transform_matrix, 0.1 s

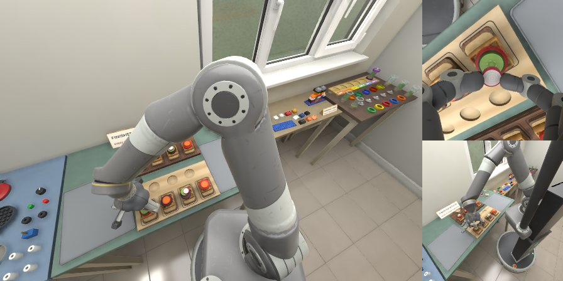R 186 448 96, 2 4 -100, 21 98 5, 18, tips 0 -23 158, 30 111 168, 0 19 160, -30 115 165. Base. Camera 15 161 778, 61 2 -79, 4 -100 0
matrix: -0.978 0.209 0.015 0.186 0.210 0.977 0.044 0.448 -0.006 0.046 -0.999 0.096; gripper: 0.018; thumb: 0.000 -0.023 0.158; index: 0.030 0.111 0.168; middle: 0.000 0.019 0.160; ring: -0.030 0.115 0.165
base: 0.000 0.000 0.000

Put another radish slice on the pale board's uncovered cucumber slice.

matrix: -0.978 0.207 0.014 0.183 0.208 0.977 0.051 0.450 -0.004 0.053 -0.999 0.090; gripper: 0.004; thumb: 0.000 -0.021 0.157; index: 0.030 0.116 0.164; middle: 0.000 0.015 0.159; ring: -0.030 0.117 0.163
